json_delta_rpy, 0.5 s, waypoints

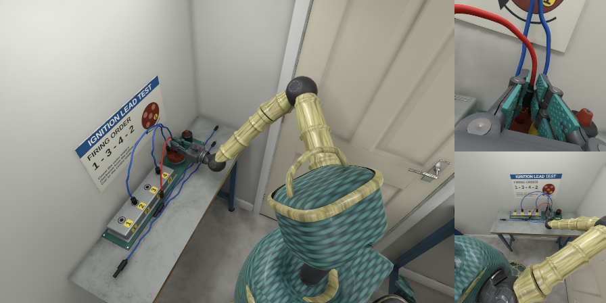R 862 -106 136, 93 38 -1, 38 -93 -1, 14. Base. Camera 32 272 1129, 49 -42 -76, -62 -78 3

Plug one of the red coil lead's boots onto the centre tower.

{"arm": {"position": {"x": 0.0, "y": 0.0, "z": -26.0}, "rotation": {"roll": -0.8, "pitch": 1.2, "yaw": 0.0}, "grip": 0.00}}
